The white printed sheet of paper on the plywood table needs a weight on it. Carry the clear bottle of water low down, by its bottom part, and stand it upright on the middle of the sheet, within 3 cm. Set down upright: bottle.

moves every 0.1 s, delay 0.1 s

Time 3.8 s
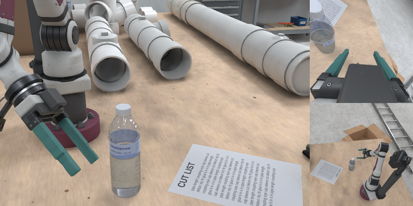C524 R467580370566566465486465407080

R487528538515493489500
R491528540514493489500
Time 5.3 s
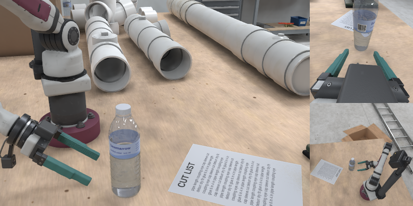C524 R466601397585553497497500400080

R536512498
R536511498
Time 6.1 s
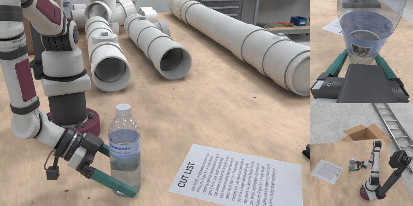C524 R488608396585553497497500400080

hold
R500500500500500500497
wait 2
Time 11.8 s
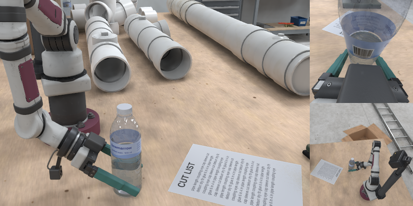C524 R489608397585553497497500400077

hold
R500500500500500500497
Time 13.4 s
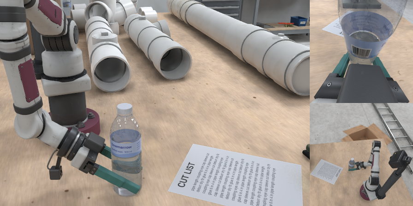C524 R489608397585553497497500400059

R500494500500500500497
R500487500
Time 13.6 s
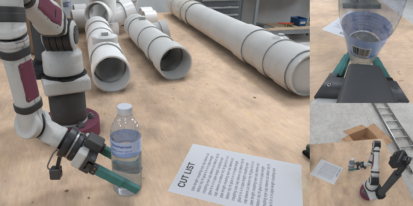C524 R489608397585553497497500400058

R503480501
R507476502
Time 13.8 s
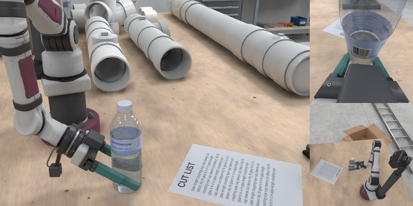C524 R489605397585553497497500400057

R508481502
R508490501
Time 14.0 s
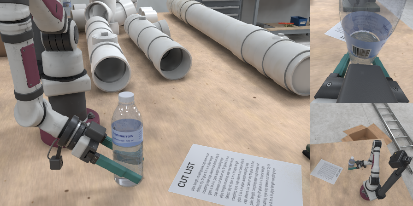C524 R491600398584553497497500400057

R505496500
hold
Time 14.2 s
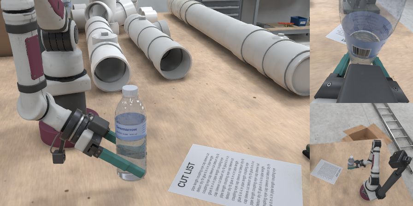C524 R493598398584553497497500400057

hold
hold
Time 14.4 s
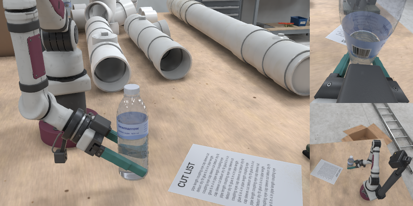C524 R493598398585553497497500400057

R507499502
R517500503
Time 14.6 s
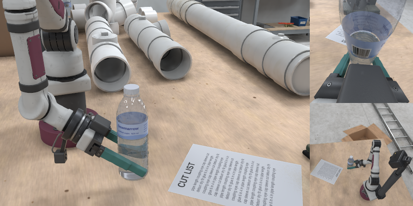C524 R493598398585553497497500400057

R531500505
R543500508
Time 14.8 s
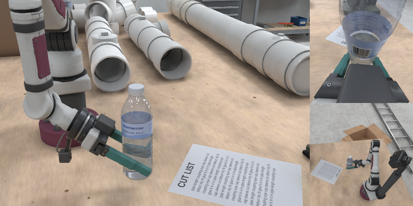C524 R497598398585553497497500400057

R550499509
R552499510
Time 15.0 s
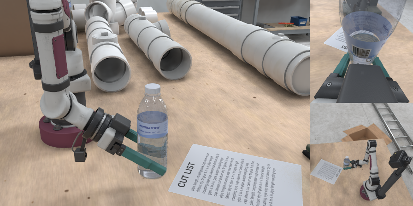C524 R506598400585553497497500400057

R553499510
R554499510
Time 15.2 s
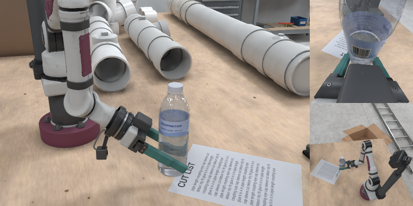C524 R517598402584554497497500400057

R554499509
R552499509
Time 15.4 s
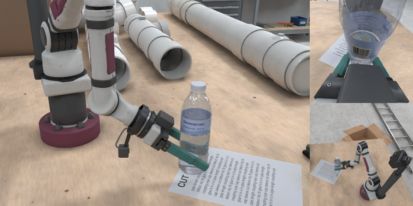C524 R529598405584554497497500400057

R545502508
R538506507
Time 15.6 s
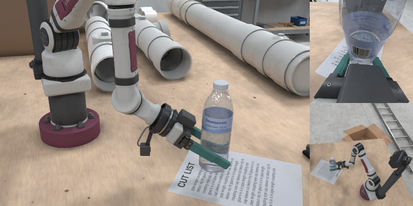C524 R540598407584553497497500400057

R528510505
R517514503
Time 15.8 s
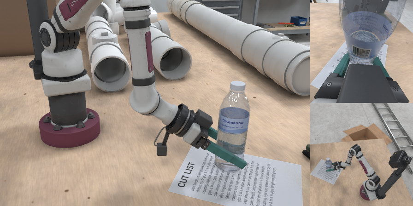C524 R549600409585553497497500400057

R508514501
R503512500
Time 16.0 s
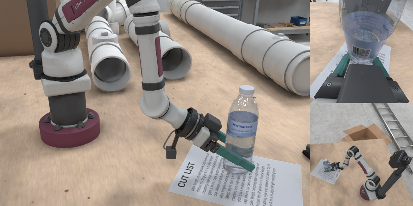C524 R553603409585553497497500400057

R500509500
R499507500
